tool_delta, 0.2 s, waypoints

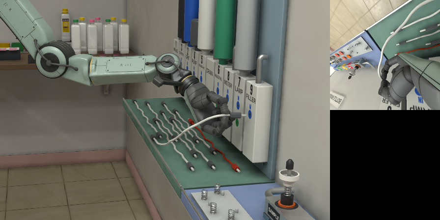R 178 390 1371, 64 -15 -75, 21 98 -1, 0, tips 24 41 129, 30 59 130, 8 54 76, -13 52 67. Camera 552, 0 26 96, 100 -2 0

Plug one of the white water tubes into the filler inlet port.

R497500500501495504500t499507497i497493495m500500501r500500500
